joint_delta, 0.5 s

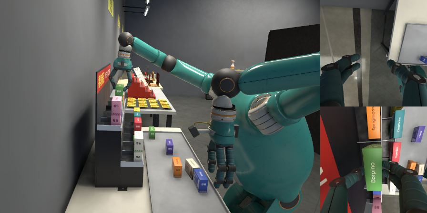R joints 122 66 -68 73 99 -106 -144, 589 -259 1101, 9 1 -100, -100 -1 -9, 32, tips 0 -24 145, 12 25 147, -12 24 147. L joints 72 136 -51 128 -59 76 -71, 303 437 992, 0 0 -100, 1 -100 0, 62, tips 0 40 145, 12 -39 146, -12 -39 146. Torso joints 411. Base. Camera 524 1018 1293, -11 -97 -21, -99 10 6

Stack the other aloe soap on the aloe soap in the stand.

R490504502512496511500486t500507498i500494499m500492497 L500500500500500500500499t500499501i500501500m500501500
